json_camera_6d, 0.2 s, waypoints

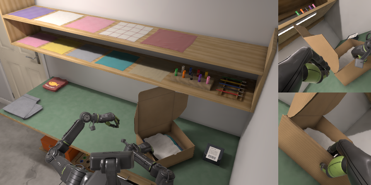R 50 416 1652, 21 64 73, 75 -59 30, 4, tips 15 41 123, 19 61 125, 4 59 124, -13 56 121, -27 65 109. L -151 226 1586, 49 62 61, -82 56 8, 0, tips 14 -42 124, 22 -51 125, 4 -52 125, -13 -51 122, -28 -53 110. Base. Camera 1384, 0 -82 -58
{"right": {"position": [0.050, 0.416, 1.652], "rotation": [-0.628, -0.486, 0.608, 0.749, -0.591, 0.300], "gripper": 0.004, "thumb": [0.015, 0.041, 0.123], "index": [0.019, 0.061, 0.125], "middle": [0.004, 0.059, 0.124], "ring": [-0.013, 0.056, 0.121], "little": [-0.027, 0.065, 0.109]}, "left": {"position": [-0.151, 0.226, 1.586], "rotation": [0.291, 0.544, -0.787, -0.823, 0.562, 0.084], "gripper": 0.000, "thumb": [0.014, -0.042, 0.124], "index": [0.022, -0.051, 0.125], "middle": [0.004, -0.052, 0.125], "ring": [-0.013, -0.051, 0.122], "little": [-0.028, -0.053, 0.110]}, "base": [0.000, 0.000, 0.000]}

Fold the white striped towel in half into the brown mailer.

{"right": {"position": [0.051, 0.416, 1.653], "rotation": [-0.602, -0.484, 0.635, 0.780, -0.527, 0.337], "gripper": 0.000, "thumb": [0.010, 0.057, 0.116], "index": [0.020, 0.040, 0.116], "middle": [0.004, 0.051, 0.121], "ring": [-0.013, 0.055, 0.120], "little": [-0.027, 0.066, 0.109]}, "left": {"position": [-0.151, 0.226, 1.586], "rotation": [0.302, 0.541, -0.785, -0.820, 0.567, 0.075], "gripper": 0.000, "thumb": [0.015, -0.046, 0.123], "index": [0.021, -0.050, 0.125], "middle": [0.004, -0.051, 0.125], "ring": [-0.013, -0.052, 0.122], "little": [-0.028, -0.054, 0.110]}, "base": [0.000, -0.001, 0.000]}
